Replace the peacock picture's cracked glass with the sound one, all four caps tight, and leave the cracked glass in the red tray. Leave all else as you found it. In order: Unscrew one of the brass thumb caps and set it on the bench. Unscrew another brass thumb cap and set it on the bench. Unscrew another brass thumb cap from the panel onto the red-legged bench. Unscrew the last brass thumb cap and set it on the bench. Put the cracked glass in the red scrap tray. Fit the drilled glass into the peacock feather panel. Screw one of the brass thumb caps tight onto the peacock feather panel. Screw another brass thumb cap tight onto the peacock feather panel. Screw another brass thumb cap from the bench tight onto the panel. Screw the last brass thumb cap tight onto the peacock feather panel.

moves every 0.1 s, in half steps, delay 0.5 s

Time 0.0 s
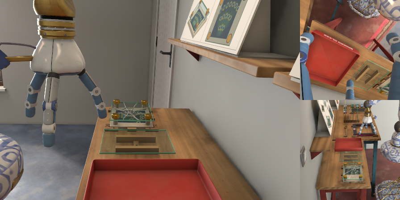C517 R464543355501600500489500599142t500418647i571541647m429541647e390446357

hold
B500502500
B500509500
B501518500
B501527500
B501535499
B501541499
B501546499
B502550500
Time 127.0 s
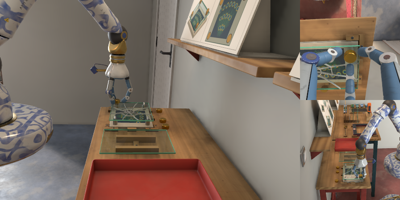C517 R472572485501600500553499585036t500474647i522513646m478513647e426461437

R499500498500620500500
R500498500500618500500
R500500500500618500500
R500500500498620501500
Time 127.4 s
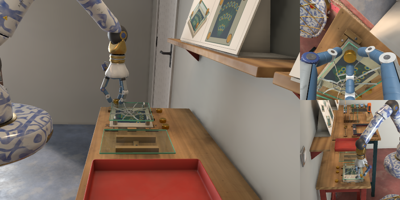C517 R472572485501600501599499514036t500474647i522513646m478513647e422460442

R499500498498620501500
R500500500499620498500
R500500500499620498500
R500500500500618500500
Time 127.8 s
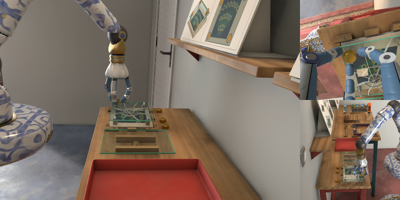C517 R472572485501600501574500433036t500474647i522513646m478513647e419460446

R500500500500618500500
R499500498500612500500e476508533
R500498500500570500500
R500498500500526500500
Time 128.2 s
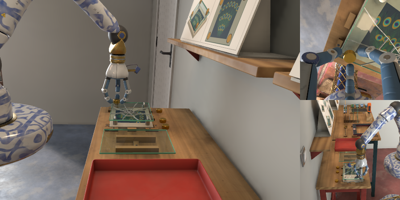C517 R472572485500600500506500400036t500474647i522513646m478513647e416460451

hold
hold
Rt500503500i498499500m502499500e496504508
R500500500t500505500i496498500m504497500
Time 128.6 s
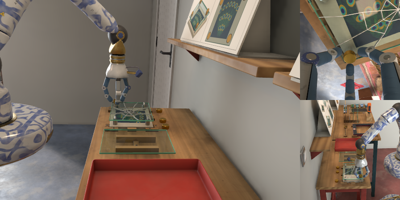C517 R472572485500600501421501438036t500474647i522513646m478513647e411462456

R500500500500498500500t500505500
R500500500t500505500i496498500m504497500e495504511
Rt500505500i496498500m504498500e491506516
R500500500499494498500t500505500i496498500m504498500
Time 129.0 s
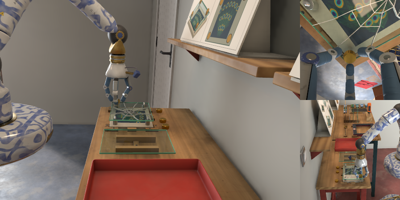C517 R472572485501600501415501448036t500474647i522513646m478513647e411462457

R502500499499472498500t500501500i496497500m505498500e496502505
R500500500500446500500i496497500m501500500
R500502500500416500500t500505498i497497498m506498497
R500502500500394500500t500512495i489493493m513494493
